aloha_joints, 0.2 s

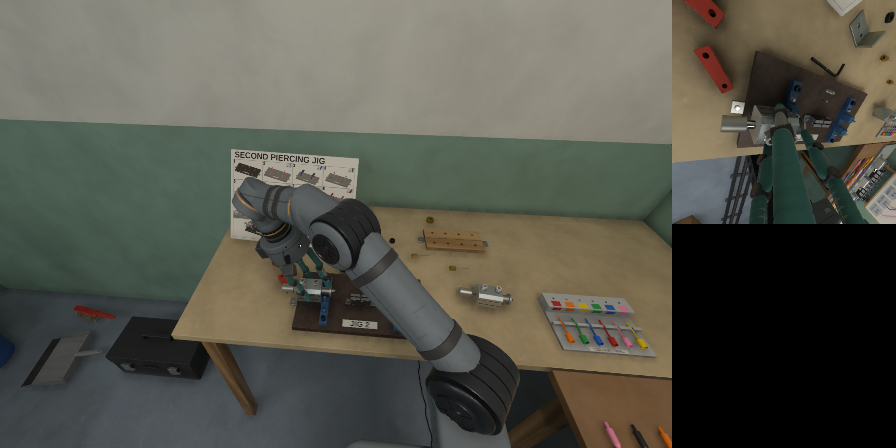R joints 3 -58 51 58 -47 107 -38, 494 276 82, 0 -36 -93, 87 -46 18, 56. Torso joints 672. Base. Camera 24 177 714, 75 7 -66, 9 -100 0
[0.055, -1.013, 0.899, 1.004, -0.812, 1.874, -0.657, 0.44, 0.672, 0.000, 0.000, 0.000]

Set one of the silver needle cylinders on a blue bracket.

[0.064, -1.023, 0.908, 1.006, -0.803, 1.858, -0.645, 0.37, 0.672, 0.000, 0.000, 0.000]
